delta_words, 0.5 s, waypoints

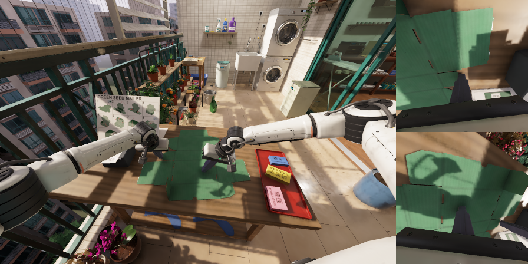R 31 527 389, -38 91 17, -92 -38 -4, 0. L -197 524 472, -3 91 40, -100 -1 -4, 0. Base. Head -18 38. Camera 1364, 0 61 79, 100 0 0

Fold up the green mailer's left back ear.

R right 6 down 19 near 3 tipnear 1 tipright 1 open 1 L right 14 up 26 away 2 tipright 1 B500500500 E501500
